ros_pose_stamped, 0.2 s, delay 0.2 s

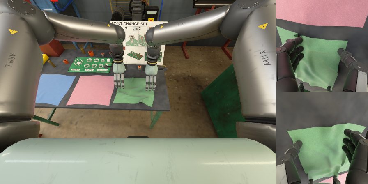R 525 -82 21, -25 1 -97, -97 2 25, 103, tips 0 -60 145, 23 60 146, 0 60 146, -23 61 147. L 544 120 19, -25 1 -97, 97 -3 -25, 86, tips 0 49 145, 23 -54 147, 0 -55 146, -23 -56 147. Base. Head 0 57. Camera 122 0 535, 54 0 -84, 0 -100 0
right_pose: {position: {x: 0.5246, y: -0.0819, z: 0.0208}, orientation: {x: 0.692, y: -0.710, z: -0.093, w: 0.088}}
right_gripper: {position: 0.1027}
right_thumb: {thumb_x: 0.0000, thumb_y: -0.0602, thumb_z: 0.1452}
right_index: {index_x: 0.0230, index_y: 0.0603, index_z: 0.1465}
right_middle: {middle_x: 0.0000, middle_y: 0.0601, middle_z: 0.1464}
right_ring: {ring_x: -0.0230, ring_y: 0.0609, ring_z: 0.1467}
left_pose: {position: {x: 0.5437, y: 0.1199, z: 0.0188}, orientation: {x: -0.713, y: -0.689, z: 0.088, w: 0.090}}
left_gripper: {position: 0.0862}
left_thumb: {thumb_x: 0.0000, thumb_y: 0.0494, thumb_z: 0.1454}
left_index: {index_x: 0.0230, index_y: -0.0543, index_z: 0.1467}
left_middle: {middle_x: 0.0000, middle_y: -0.0545, middle_z: 0.1464}
left_ring: {ring_x: -0.0230, ring_y: -0.0557, ring_z: 0.1469}
base: {forward: 0.0000, left: 0.0000, turn_left: 0.000}
head: {pan: 0.000, tilt: 1.000}

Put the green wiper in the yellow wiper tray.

right_pose: {position: {x: 0.5386, y: -0.0872, z: 0.0170}, orientation: {x: 0.691, y: -0.710, z: -0.096, w: 0.092}}
right_gripper: {position: 0.1152}
right_thumb: {thumb_x: 0.0000, thumb_y: -0.0727, thumb_z: 0.1421}
right_index: {index_x: 0.0230, index_y: 0.0602, index_z: 0.1461}
right_middle: {middle_x: 0.0000, middle_y: 0.0594, middle_z: 0.1468}
right_ring: {ring_x: -0.0230, ring_y: 0.0603, ring_z: 0.1463}
left_pose: {position: {x: 0.5631, y: 0.1233, z: 0.0156}, orientation: {x: -0.713, y: -0.690, z: 0.089, w: 0.092}}
left_gripper: {position: 0.1084}
left_thumb: {thumb_x: 0.0000, thumb_y: 0.0691, thumb_z: 0.1431}
left_index: {index_x: 0.0230, index_y: -0.0582, index_z: 0.1460}
left_middle: {middle_x: 0.0000, middle_y: -0.0578, middle_z: 0.1464}
left_ring: {ring_x: -0.0230, ring_y: -0.0580, ring_z: 0.1462}
base: {forward: 0.0001, left: 0.0000, turn_left: 0.000}
head: {pan: 0.001, tilt: 1.000}
